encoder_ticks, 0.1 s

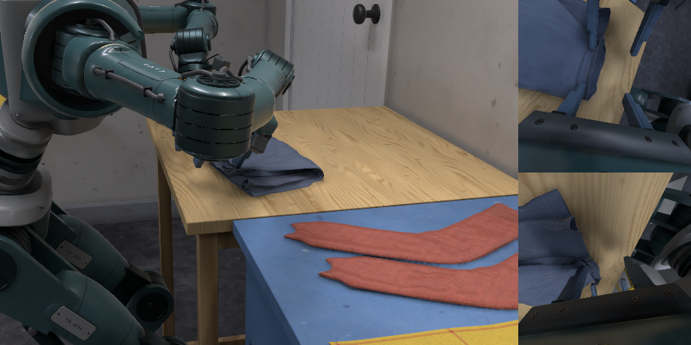R joints 79 69 -85 134 -66 71 -43, 266 -150 839, -28 49 -82, -95 -25 18, 68. L joints 87 28 -94 135 -103 54 33, 250 -55 838, -6 -57 -82, -97 -16 19, 68. Torso joints 263. Base. Camera 13 -1221 1212, 28 90 -34, 96 -29 2
2951,2838,1086,3567,1297,2857,1563,68,3041,2362,975,3580,874,2660,2419,68,263,0,0,2048

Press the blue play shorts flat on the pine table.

2948,2840,1084,3569,1294,2855,1560,68,3038,2361,972,3581,867,2659,2422,68,263,0,0,2048
